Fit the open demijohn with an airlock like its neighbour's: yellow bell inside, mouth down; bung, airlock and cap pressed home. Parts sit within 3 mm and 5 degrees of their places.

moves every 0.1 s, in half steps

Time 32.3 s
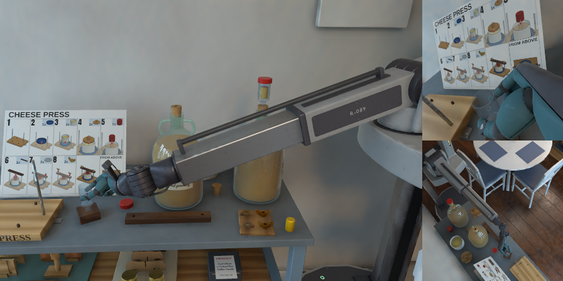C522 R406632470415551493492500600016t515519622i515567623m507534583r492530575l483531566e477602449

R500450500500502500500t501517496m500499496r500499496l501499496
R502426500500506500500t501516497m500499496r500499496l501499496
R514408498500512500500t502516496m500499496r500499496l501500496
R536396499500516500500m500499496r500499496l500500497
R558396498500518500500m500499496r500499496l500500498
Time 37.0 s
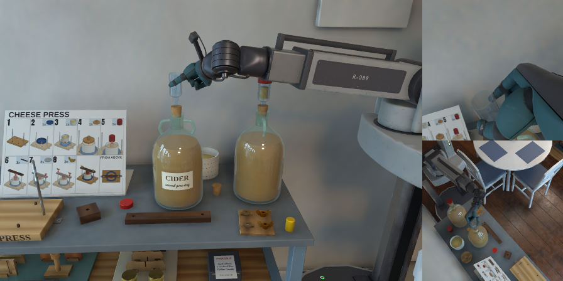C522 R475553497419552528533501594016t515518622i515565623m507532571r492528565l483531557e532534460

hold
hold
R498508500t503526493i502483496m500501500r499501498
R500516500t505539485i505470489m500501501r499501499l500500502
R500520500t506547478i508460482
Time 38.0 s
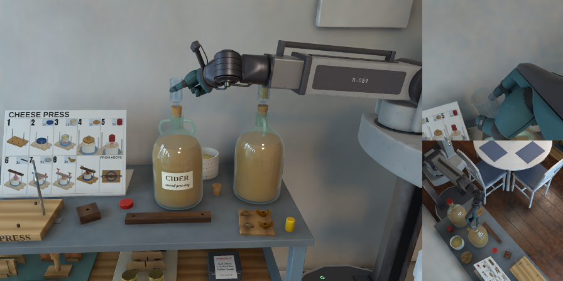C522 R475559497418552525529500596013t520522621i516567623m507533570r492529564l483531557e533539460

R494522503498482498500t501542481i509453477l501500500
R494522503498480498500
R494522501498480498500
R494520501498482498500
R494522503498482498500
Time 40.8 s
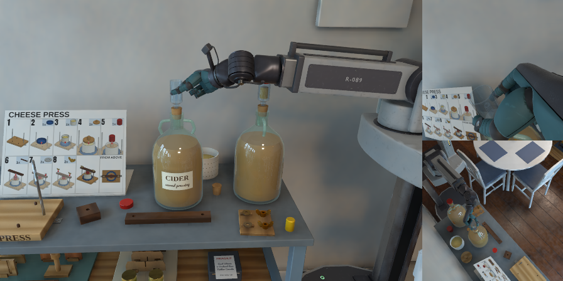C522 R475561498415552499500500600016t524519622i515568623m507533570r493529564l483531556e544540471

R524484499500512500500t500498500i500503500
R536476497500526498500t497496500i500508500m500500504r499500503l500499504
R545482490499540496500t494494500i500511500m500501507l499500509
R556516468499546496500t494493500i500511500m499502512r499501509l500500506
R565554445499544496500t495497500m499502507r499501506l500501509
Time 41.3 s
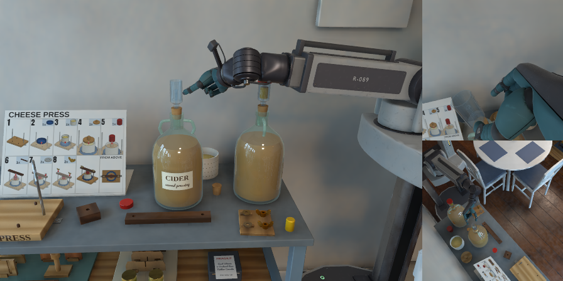C522 R485559495418554521525501597029t518513622i515579623m507533577r492529569l482530562e546538461

R570576434499536494500t497500500m500502506l500501506
R571584432499532494500m500501503r500501503
R570586434499528494500m500501503r500501503l500502504
R569588432497524494500m500501503r500501503l500501502
R572588434497522494500m500501503r499501503l500501502
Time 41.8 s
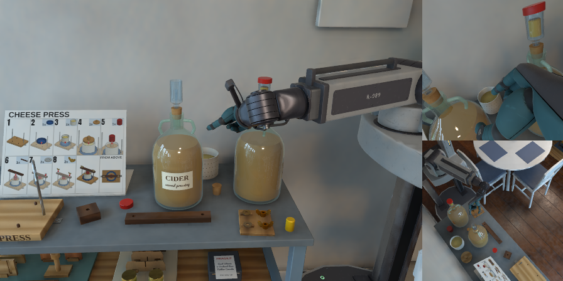C522 R506582476430557543552500585032t515513622i515582623m506536584r492531576l482532569e551554441

R572588435497520494500l500500502
R572586439497518494500m500501502
R576588439495516495500
R581586440495514497500
R581586442495514495500
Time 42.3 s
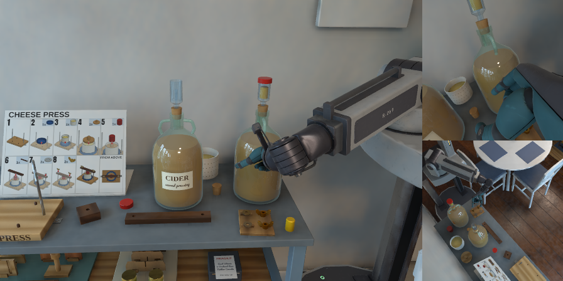C522 R527604460437559551563500577032t515513622i515582623m507537586r491531578l481532570e561570426

R582584448495510495500
R584584448497508494500
R586582450495506495500
R586582454495506495500
R581578460495506495500
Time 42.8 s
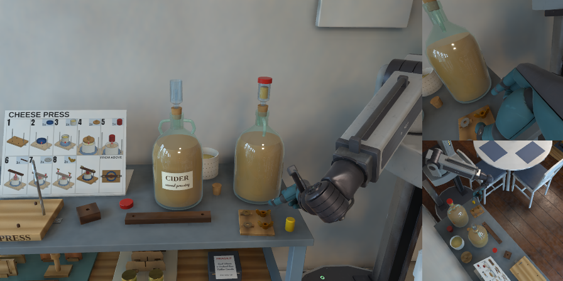C522 R549626446442562553568500573032t515513622i515582623m507537586r491531578l481532570e576586414

R570572468495504495500
R551560487493504493500
R531544504
R513526508
R503510504497502496500
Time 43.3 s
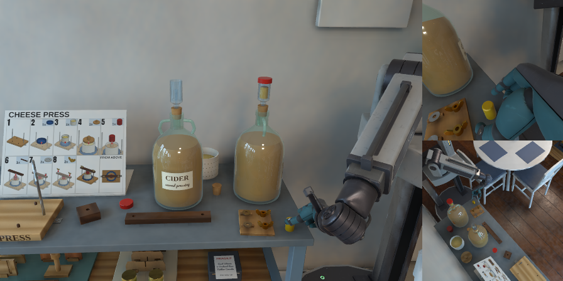C522 R559637444445565553569500572032t515513622i515582623m507537586r491531578l481532570e584596412

R500502502
hold
R498500502
hold
R502510512t500503500i500499500
R508530527t500505500i500498500
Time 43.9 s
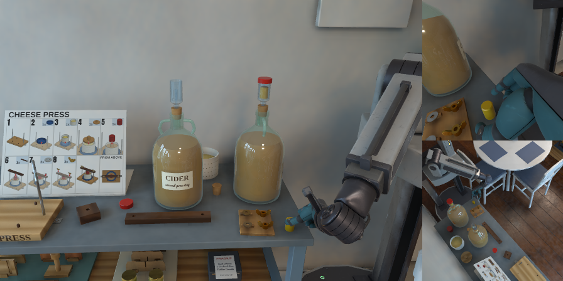C522 R560638445446566553570500572031t515513622i515582623m507537586r491531578l481532570e584596413

R505542536500498500500i500498500
R497540537i500497500
R493528525i500497500
R496512513i500497500
Rt500507499i500492500m500499499r500500498l501500499
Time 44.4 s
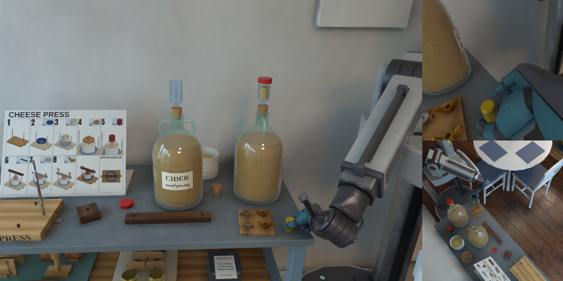C522 R560646452445565552569500572025t515518622i515578623m507537587r491531578l481532570e585603418

Rt500498500i500501500m500499500r501500500l501501500
Rt500500499i500498500
Rt500498500i500495500m500500501
Rt500504500i500490499l500500501
Rt500507500r499500500
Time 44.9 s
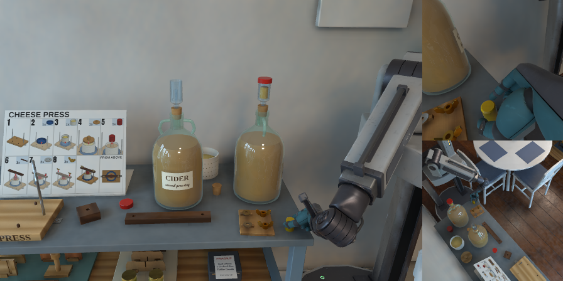C522 R560646452445566552569500572017t515520622i515568623m507536587r492531578l482533570e585603419

Rt499510500i500494499
Rt500511500i500499500
Rt500509500i500497500
Rt500499500i500502501r500500499
Rt500501498i501496499m500499497r500499496l501499498
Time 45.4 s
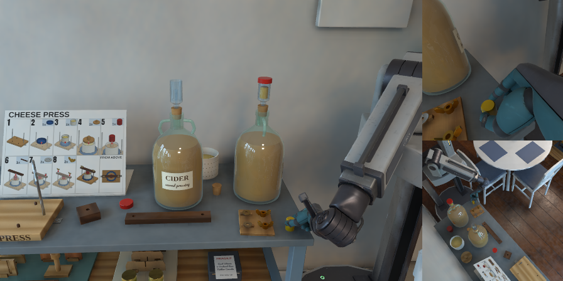C522 R560646452445566552569500572009t515528622i515567623m507536587r491532578l481532571e585603419

R498490500500502500500m500498496l502499496
R498472500500506498500t501507498i501494499m500498496r500499496
R498452486500508498500m500498496r500499496l502499496
R497440462500504502500i500496500m500498496r500499496l501499496
R476430457500498502500t500506499i500495499m500499496r500499496
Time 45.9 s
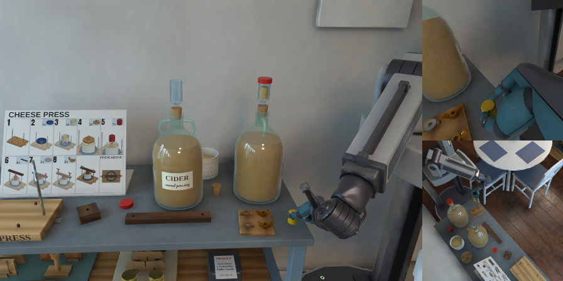C522 R560635446447566554572500570005t515530621i515567623m507533580r491530573l483530564e583595415

R438422476500490500500i500494499m500499497r500499496l501500498
R411416500500486500500t500505499m500500497r500499496l501501498
R406408519500488500500
R410406533500490502500
R415404540502492502500m500500498r500500497
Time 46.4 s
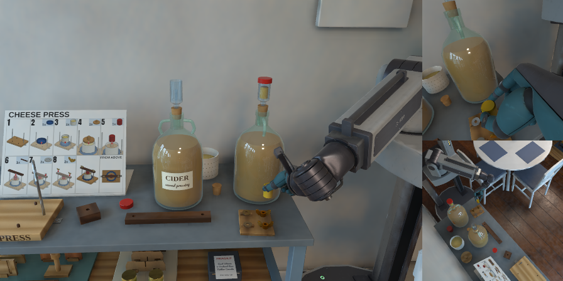C522 R538612449443566549565501576005t515529622i515566623m507533577r492529570l483531561e571577416

R418404546502492502500
R420402549502490502500
R423402553502488502500
R425402557502486502500
R428400561502484502500
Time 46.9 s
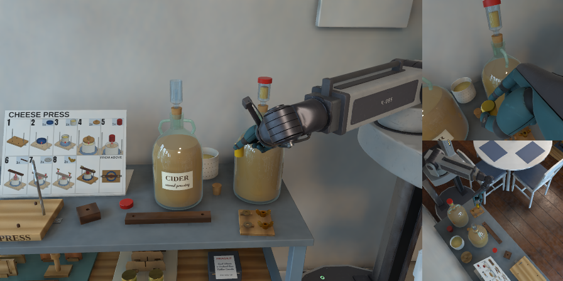C522 R520589460440567544559500581005t515529622i515566623m507533576r492529569l483531561e558557427

R432400562500482502500
R434402564500478502500
R435400568502476502500
R439402571502474502500
R438400575500470502500
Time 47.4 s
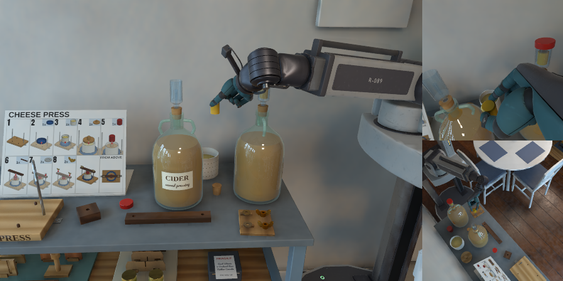C522 R502560478432567530540500591005t515529622i515566623m507533576r492529569l483531561e551536443

R439408573500468502500
R443416570500468502500
R452430561503472504500
R464446547503480504500
R478466531503488504500
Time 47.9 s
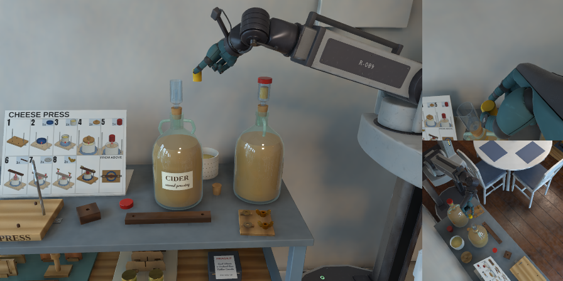C522 R491542493426566514519501598005t515529622i515566623m507533576r492529569l483531561e548520460

hold
hold
hold
hold
R477498505
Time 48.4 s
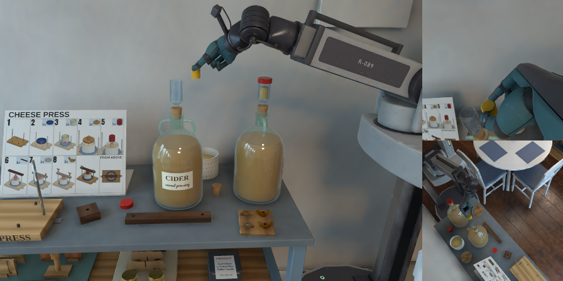C522 R490541493425565513517500598005t515529622i515566623m507533576r492529569l483531561e548519462

R455496510
R441498512502498502500
R441502512
R449510509502500502500
R463518507502500502500
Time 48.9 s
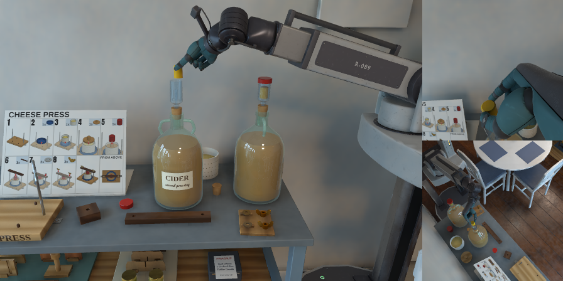C522 R476542496425564514517499599005t515529622i515566623m507533576r492529569l483531561e536519464

R480522505502500502500
R494522503
R500522502
R500520502
R498520502
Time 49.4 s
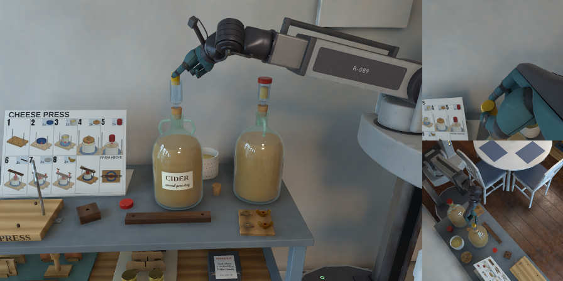C522 R475547496424564514517498599005t515529622i515566623m507533576r492529569l483531561e535524464

R498520500
R498512500
hold
R498500502
hold
Rt500504499i501496499
Rt500501500i500499500r500500499
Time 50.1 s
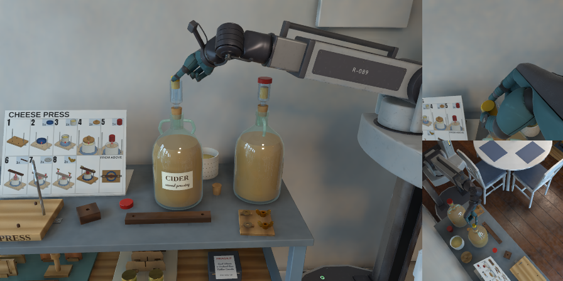C522 R475549496424564514517498599005t515529622i515566623m507533576r492529569l483531561e535526464

Rt500499500i500501500r500500499l500500499
Rr499500500l499500500
Rt500499500i500501500r499500500l500500501
Rt500499500r500500501l500500501
Rt500497500i500503500r501500500
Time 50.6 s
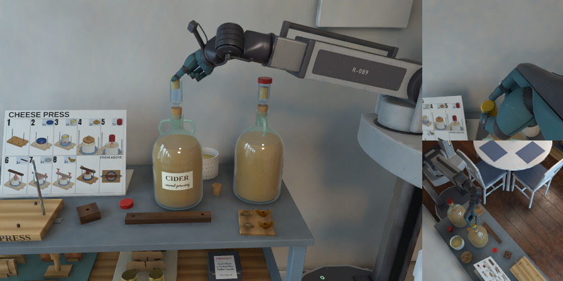C522 R475549496424564514517498599008t515527622i515568623m507533576r491529569l482531561e535526464

Rt500493500i500507500m500501503r500501502l500500502
Rt500493500m500502507r500501503
Rt500494500i500505500m500502507r500502506l501500506
Rt500497500m499502507r500500505l500500505
Rr500501505l500501506
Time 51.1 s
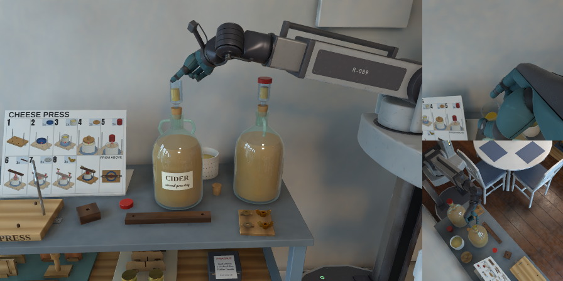C522 R475549496424564514517498599021t515519622i515575623m506535584r492530576l482531566e535526464

Ri500501500l500502505
Rm500501502
R500498502l500501502
R514488498
R529476492500498500500
R537474473498490500500
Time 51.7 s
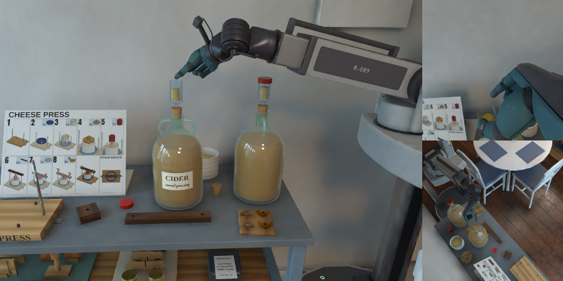C522 R479546495424564513515498599022t515519622i515576623m506536587r492531578l482532570e538524463

R534480455498482500500
R526490442498482500500
R518498439498484500500
R511502446498490498500
R507504461498494498500
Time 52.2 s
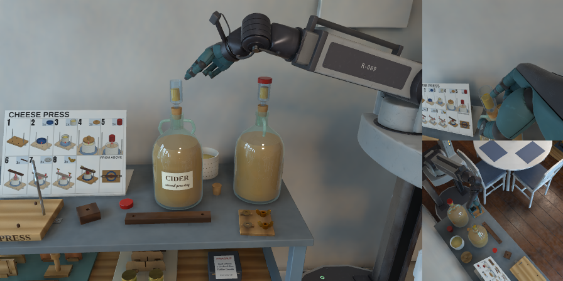C522 R485544480423564502503500600022t515519622i515576623m506536587r492531578l482532570e548522456

R501502480498496500500
R499502494
hold
hold
R493500505501494490500t500499500i499501500
R487500510501490478500t500496500i499504500
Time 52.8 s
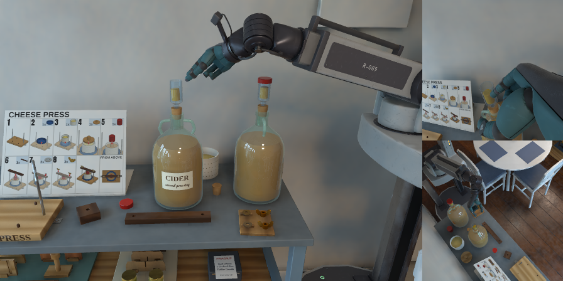C522 R485544478425566500500500600022t515519622i515576623m506536587r492531578l482532570e548522455

R482502513500486470500t500492500i500508500
R480504513501484465500t500490500i500510499
R478502515503484463500t500489500i500511499
R478502513505482463500t500488500i500511498
R480504513505482465500t500488500i500510498
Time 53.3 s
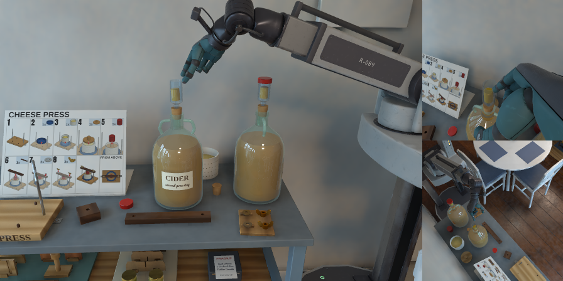C522 R481546481448585493486500599043t515505622i515590622m506536587r492531578l482532570e537513460

R481504511505482465500t500488500i500510498
R481504511507484465500t501489500i501510497
R481504509507484467500
R487504506506486473500t500496500
R492502503505488479500
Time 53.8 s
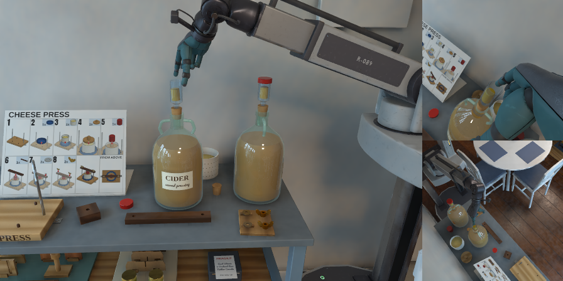C522 R478547483477597493471500596064t515491622i516603619m506536587r492531578l482532570e524508463

R496500503505494489500
R498500502
R500500502500500500500
hold
R498502502
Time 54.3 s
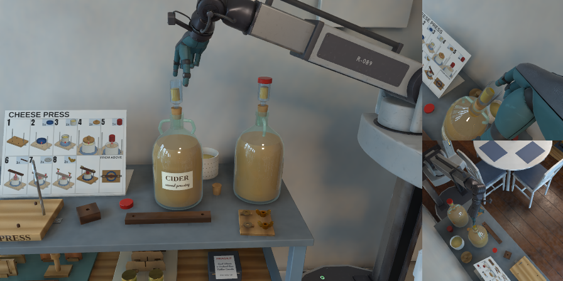C522 R478547483482598494469500595065t515490622i516603619m506536587r492531578l482532570e522507463

R498514500
R498526500
R498532502
R498534502
R498530502
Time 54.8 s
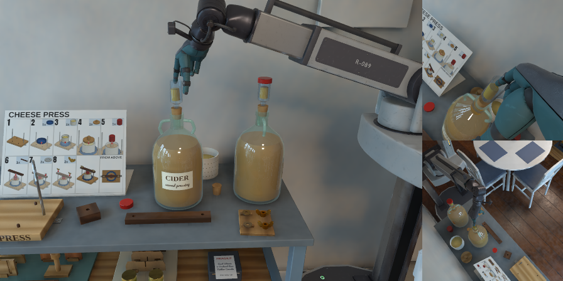C522 R478553483482598494469500595065t515490622i516603619m506536587r492531578l482532570e523513463

R500526502
R500516502
hold
hold
Ri499499500
hold
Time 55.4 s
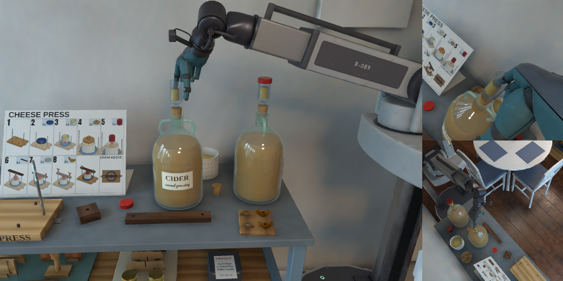C522 R478557483482598495469499595065t515490622i516604618m506536587r492531578l482532570e523516463

R500502502
R502502502
R502502502i499498501
hold
R500500502
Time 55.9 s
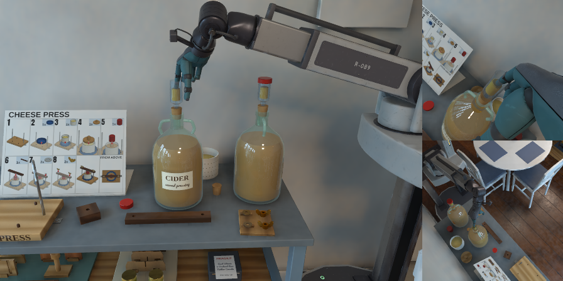C522 R479557483482598495469499595066t515490622i516605618m506536587r492531578l482532570e524516463

R500498502i499497501
R498496500
R498490500
R498480500
R498470502
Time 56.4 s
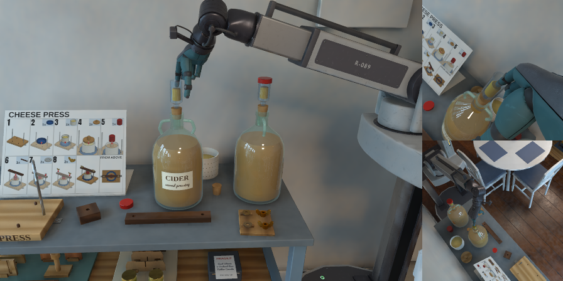C522 R479555483482598494469500595064t515490622i515602619m506536587r492531578l482532570e524514463

R498462502i501501500
R498458502
R498472502
hold
hold
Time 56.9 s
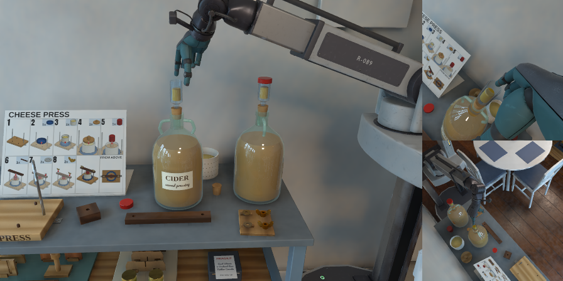C522 R479547483482598494469500595065t515490622i516603619m506536587r492531578l482532570e523507463

hold
R476492487499506504500t500503500i500497501
R452488472499514508500t500507500i500494502
R430508459497524510500t500510500i499491503
R419540457498530514500t500511500i499490503
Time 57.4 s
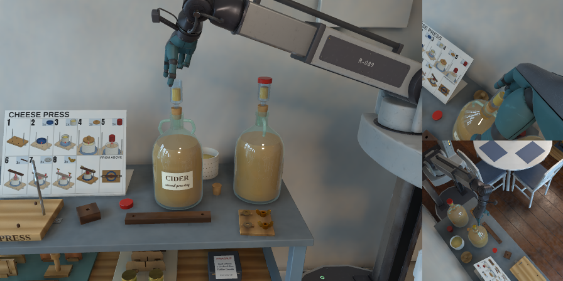C522 R468547477475597495481500598053t515498622i515596621m506536587r492531578l482532570e515507457

R422576460498532514500t500511500i499490502
R431600469498534514500t500502500i500498500
R438614476498534514500t500505500i500494501m500499497r500499497l501499498
R441620482500534514500t500499500i500498501m500500501r499500500l500500501
R445620485502534514500t500503500i500497501m500500501
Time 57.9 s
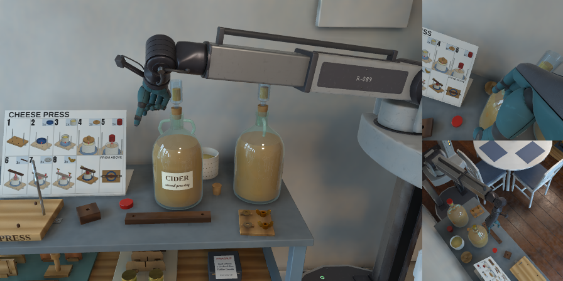C522 R450575470463593505512500599041t515505622i515587623m506536586r491531578l482532569e495530445

R448622489502532514500t500502500i500499500r500501501
R451622493504530514500t500503500
R451624495504528514500t500500499i500497500r500500499
R454624500504522512500t500502500i500500501
R459626510504516512500i500499500
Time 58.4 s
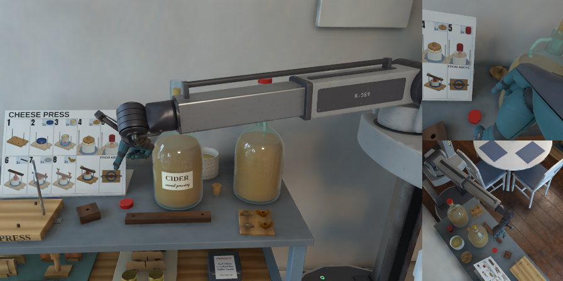C522 R438604468456588517535499594038t515508622i515585623m506536587r491532578l482532570e478561438

R462626517504510512500i500501500
R469622524504504514500
R480616533504498514500
R492602542504494512500
R500576540503492508500
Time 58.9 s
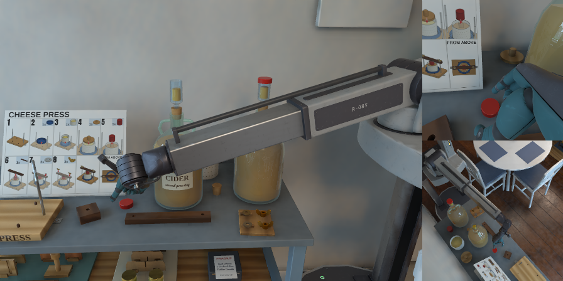C522 R430638477446581522537500593037t515509622i515586623m506536587r491532578l482532570e474592442

R504552532501494506500
R504526518501496504500
hold
R500500502
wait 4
R500498500
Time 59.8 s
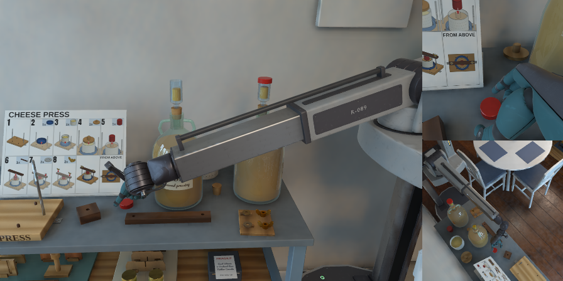C522 R431643480443580521534500594037t515509622i515586623m506536587r491532578l482532570e476599446

hold
hold
hold
R507516519
R513532535
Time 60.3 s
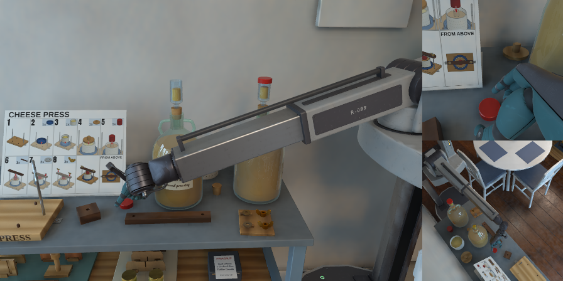C522 R432644481444580521534500594037t515509622i515586623m506536587r491532578l482532570e477599447

R508540529
R498538516
R497526506
hold
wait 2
Ri500495501
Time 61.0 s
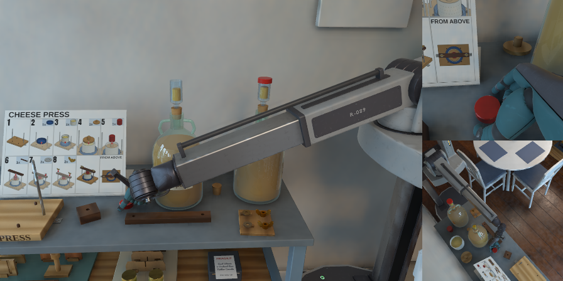C522 R432651485443580521534500594037t517509622i515586623m506536587r491532578l482532570e478606450

Rt499504500i500492500
Rt499507500i500489500
Rt499511500i500489500
Ri500489500
Rt498507500i500495500
